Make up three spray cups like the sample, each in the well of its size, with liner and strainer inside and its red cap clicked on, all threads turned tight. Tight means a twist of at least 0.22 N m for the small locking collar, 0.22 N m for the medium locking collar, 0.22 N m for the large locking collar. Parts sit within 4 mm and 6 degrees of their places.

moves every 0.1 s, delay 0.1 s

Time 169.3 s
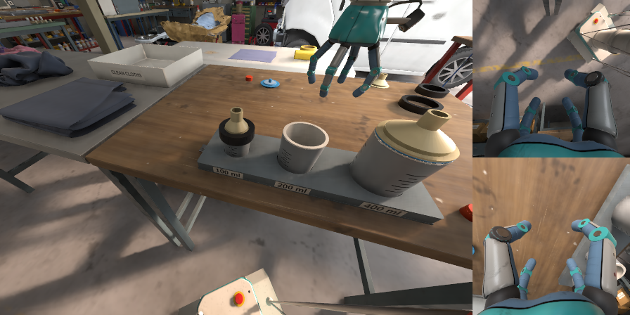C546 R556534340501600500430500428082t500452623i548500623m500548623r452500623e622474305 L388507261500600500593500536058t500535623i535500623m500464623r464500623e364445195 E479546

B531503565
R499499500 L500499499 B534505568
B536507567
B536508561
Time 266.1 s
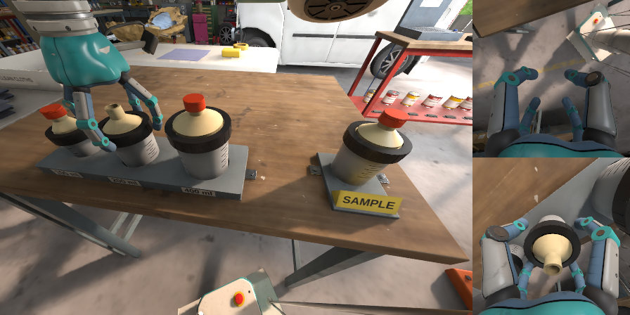C546 R454539309500600500513500401092t500448623i552500623m500553623r448500623e527490308 L388507261500600500593500536058t500535623i535500623m500464623r464500623e364445194 E479546

R500498500500446501500
R500499499500445501500
R500499498501446500500
R501499499501446500500e500496501
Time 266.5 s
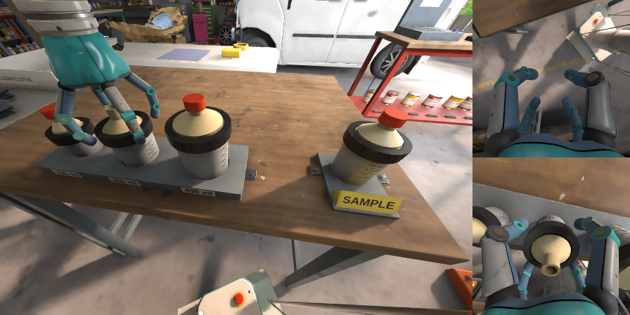C546 R454539309500600500580500441092t500448623i552500623m500553623r448500623e527486309 L388507261500600500593500536058t500535623i535500623m500464623r464500623e364445194 E479546

R500498500500446501500
R500498500500446501500
R500498499501446500500
R500499499501445500500
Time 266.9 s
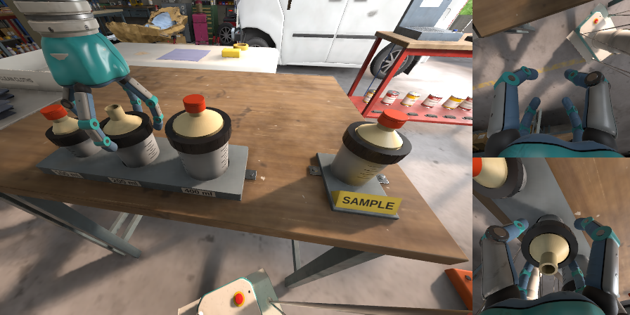C546 R454539309500600500599500515092t500448623i552500623m500553623r448500623e527484310 L388507261500600500593500536058t500535623i535500623m500464623r464500623e364445194 E479546

R500499499500445500500
R501499499500446501500
R501499499500446501500e501497502
R500498499500445500500
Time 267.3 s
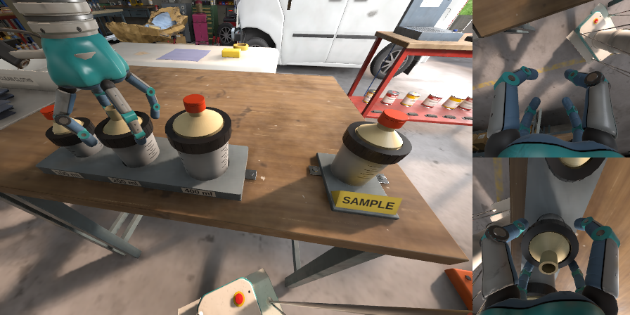C546 R454539309500600500558500582092t500448623i552500623m500553623r448500623e527481311 L388507261500600500593500536058t500535623i535500623m500464623r464500623e364445194 E479546

R500498500501446500500
R500498500501446501500
R501499499500446501500
R501499499500446500500
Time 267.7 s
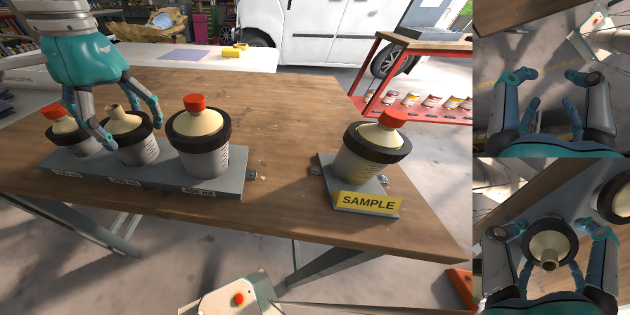C546 R454539309500600500481500598092t500448623i552500623m500553623r448500623e526479312 L388507261500600500593500536058t500535623i535500623m500464623r464500623e364445194 E479546

R500499499501446500500e498501499
R500498499501445500500
R500499499500453500500
R500499500500475500500
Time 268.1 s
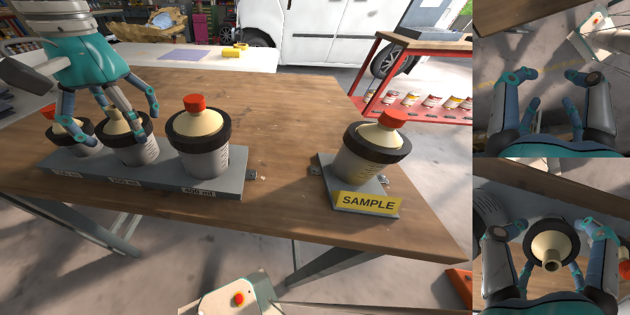C546 R454539309500600500417500556092t500448623i552500623m500553623r448500623e526478312 L388507261500600500593500536058t500535623i535500623m500464623r464500623e364445194 E479546

R500499499
R500498499500499500500
hold
hold
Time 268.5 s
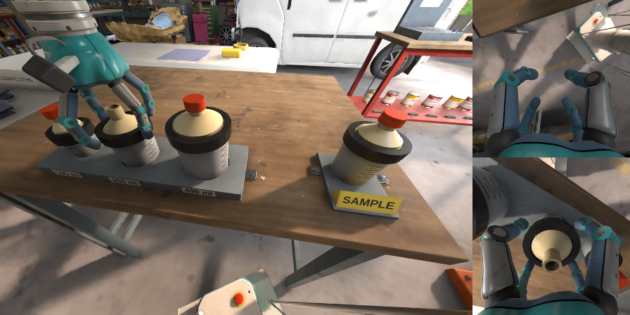C546 R454539309500600500410500544092t500448623i552500623m500553623r448500623e526477312 L388507261500600500593500536058t500535623i535500623m500464623r464500623e364445194 E479546

Rt500508500i492500500m500493500r508500500
R501498499t500513500i487500500m500487500r513500500
Ri487500500m500487500r513500500
Rt500502501m500492500r508500500
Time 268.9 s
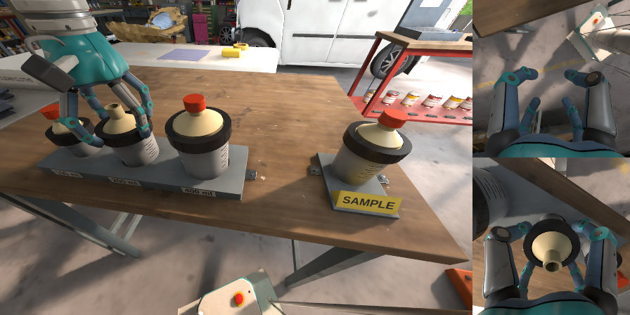C546 R454539309500600500410500544079t500455623i547500623m500547623r454500623e526477312 L388507261500600500593500536058t500535623i535500623m500464623r464500623e364445194 E479546

Rt500516498i471500494m500471494r528500494
R500501499t500531491i453500482m500454482r545500482
R500507500t500536487i449500476m500449476r550500476
R501513500500504500500m500450477
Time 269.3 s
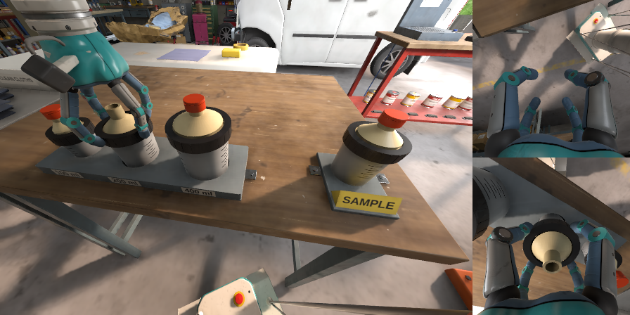C546 R454539309500600500410500544075t500456623i545500623m500545623r456500623e526477312 L388507261500600500593500536058t500535623i535500623m500464623r464500623e364445194 E479546

R501513500500522500500t500534488r549500477
R501512500499542499500
R501512500499553499500
R501512500499555499500
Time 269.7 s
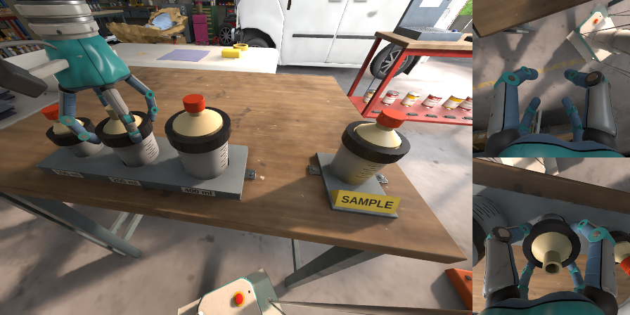C546 R454539309500600500435500576075t500456622i545500623m500545623r456500622e526478312 L388507261500600500593500536058t500535623i535500623m500464623r464500623e364445194 E479546

R501512500500555500500
R501512500500555499500e502514497
R501512500499556499500
R501512500499555499500
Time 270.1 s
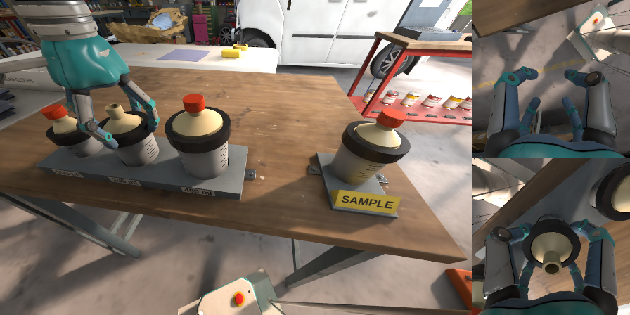C546 R454539309500600501509499600075t500456622i545500623m500545623r456500622e526480311 L388507261500600500593500536058t500535623i535500623m500464623r464500623e364445194 E479546

R501512500499556500500
R501512501499555500500
R502512501499555499500
R502512501499556499500
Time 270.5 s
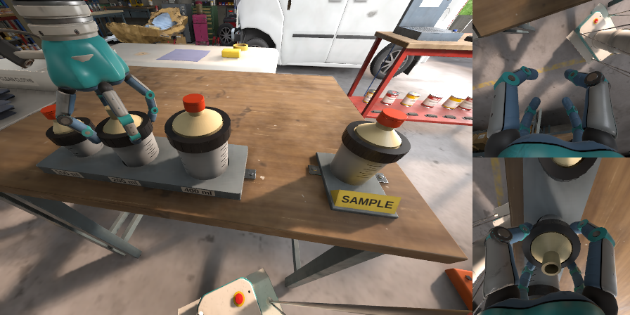C546 R453539309499600501577500563075t500456622i545500623m500545622r456500622e526482311 L388507261500600500593500536058t500535623i535500623m500464623r464500623e364445194 E479546

R502512501499556499500e502516496
R502511501499555500500
R502511501499555499500
R502511501499555499500
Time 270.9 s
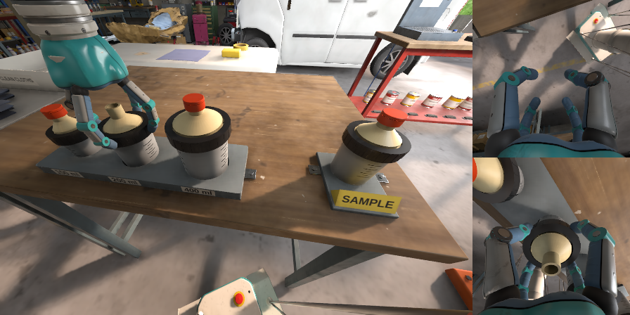C546 R453539309499600501599501489075t500456622i545500622m500545622r456500622e526485310 L388507261500600500593500536058t500535623i535500623m500464623r464500623e364445194 E479546

R502511501499556500500
R502511501499556500500
R502511501499555499500e500517493
R502511500499556499500
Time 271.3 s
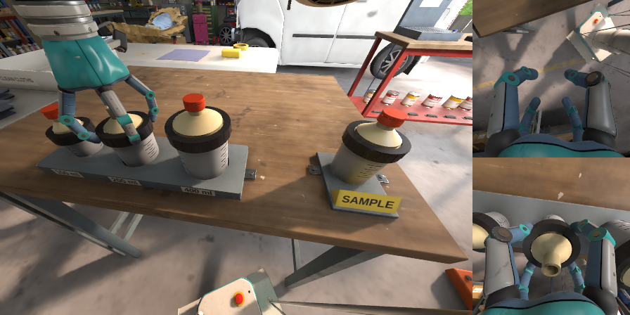C546 R453539309500600501561501421075t500456622i545500622m500545622r456500622e526488309 L388507261500600500593500536058t500535623i535500623m500464623r464500623e364445194 E479546

R502511500499556500500
R502511500499555500500
R502511500499555500500
R502511500499555500500
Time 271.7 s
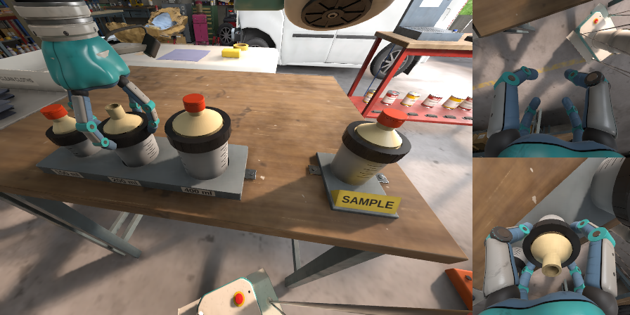C546 R453539309500600501485501401075t500456622i545500622m500545623r456500622e526492307 L388507261500600500593500536058t500535623i535500623m500464623r464500623e364445194 E479546

R502511500499555500500
R502511500499552499500
R502511500499533499500
R502511500499513500500
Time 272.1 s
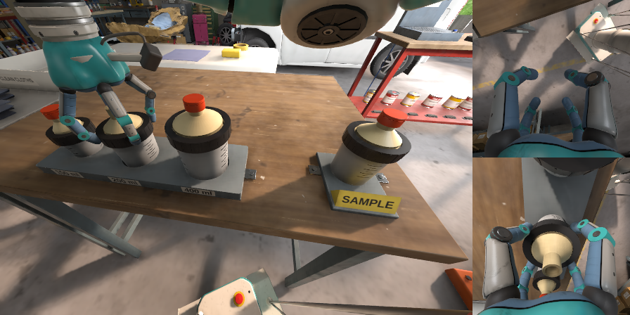C546 R453539309500600500422500437075t500456622i545500622m500545623r456500622e525495305 L388507261500600500593500536058t500535623i535500623m500464623r464500623e364445194 E479546

hold
R502511500500501500500
hold
R502510500t500526493i460500486m500460486r540500486
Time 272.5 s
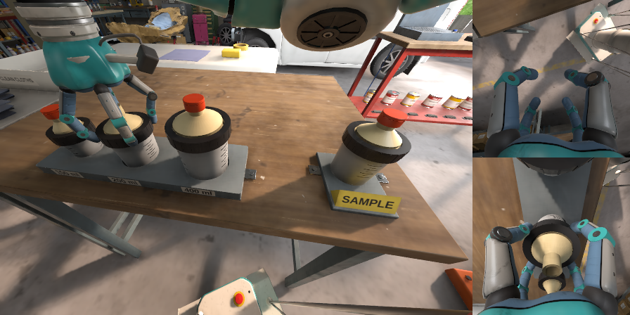C546 R453539309500600500419500441075t500456622i545500622m500545623r456500622e525496305 L388507261500600500593500536058t500535623i535500623m500464623r464500623e364445194 E479546

R502505500t500509499i485500498m500485498r515500498e502507498
R502500500t500499500i500500501m500501500r499500500
R502499500t500498500i502500500m500502500r498500500
R502499500500497500500t500497500i503500500m500502500r498500500
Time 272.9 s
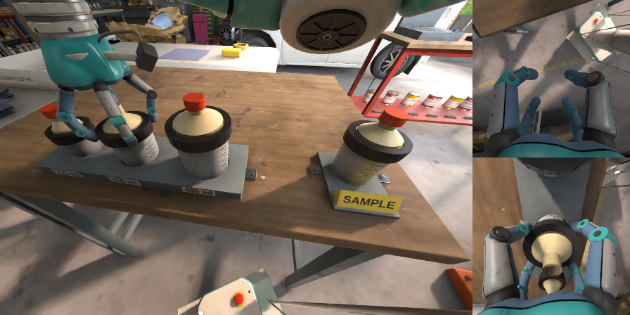C546 R454539309500600500419500441079t500454622i546500623m500547623r454500623e525496304 L388507261500600500593500536058t500535623i535500623m500464623r464500623e364445194 E479546

R501500500500479500500t500496500i503500500m500503500r497500500
R500499500500460500500t500494500i506500500m500506500r494500500
R500499500500451501500i504500500
R501499499501449501500
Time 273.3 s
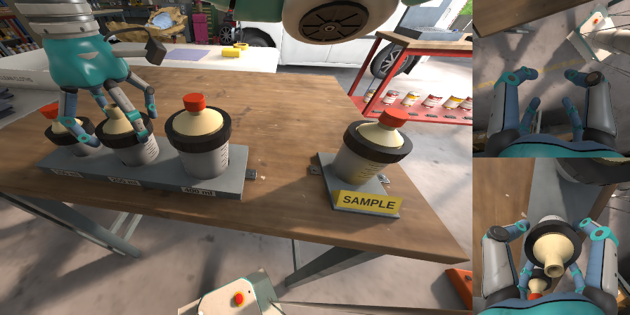C546 R454539309500600500448500415089t500449622i551500623m500551623r450500623e526494305 L388507261500600500593500536058t500535623i535500623m500464623r464500623e364445194 E479546

R501498499501449501500m500500501
R500498499500448500500t500500501
R500498499500448500500m500499500
R500499499500448500500e501494502
